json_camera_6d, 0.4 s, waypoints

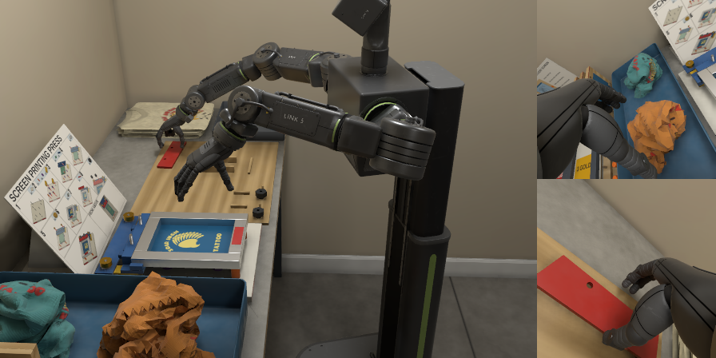R -339 -119 2115, 1 88 48, -99 -6 12, 60, tips 12 3 104, 20 75 105, 5 75 105, -9 34 55, -18 33 50. L -126 21 1211, 2 88 48, 98 -11 16, 81, tips 13 10 103, 18 -89 104, 3 -90 105, -11 -90 102, -24 -88 86. Base. Camera 962, -2 -88 -48
{"right": {"position": [-0.339, -0.119, 2.115], "rotation": [-0.134, 0.477, -0.869, -0.991, -0.056, 0.123], "gripper": 0.060, "thumb": [0.012, 0.003, 0.104], "index": [0.020, 0.075, 0.105], "middle": [0.005, 0.075, 0.105], "ring": [-0.009, 0.034, 0.055], "little": [-0.018, 0.033, 0.050]}, "left": {"position": [-0.126, 0.021, 1.211], "rotation": [-0.194, -0.469, 0.861, 0.981, -0.112, 0.160], "gripper": 0.081, "thumb": [0.013, 0.010, 0.103], "index": [0.018, -0.089, 0.104], "middle": [0.003, -0.090, 0.105], "ring": [-0.011, -0.090, 0.102], "little": [-0.024, -0.088, 0.086]}, "base": [0.000, 0.000, 0.000]}

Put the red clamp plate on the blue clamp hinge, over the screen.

{"right": {"position": [-0.338, -0.092, 2.129], "rotation": [-0.136, 0.479, -0.867, -0.991, -0.053, 0.125], "gripper": 0.060, "thumb": [0.012, 0.003, 0.104], "index": [0.020, 0.075, 0.105], "middle": [0.005, 0.075, 0.105], "ring": [-0.009, 0.034, 0.055], "little": [-0.018, 0.033, 0.050]}, "left": {"position": [-0.126, 0.021, 1.211], "rotation": [-0.194, -0.470, 0.861, 0.981, -0.112, 0.160], "gripper": 0.081, "thumb": [0.013, 0.010, 0.103], "index": [0.018, -0.089, 0.104], "middle": [0.003, -0.090, 0.105], "ring": [-0.011, -0.090, 0.102], "little": [-0.024, -0.088, 0.086]}, "base": [0.000, 0.000, 0.000]}
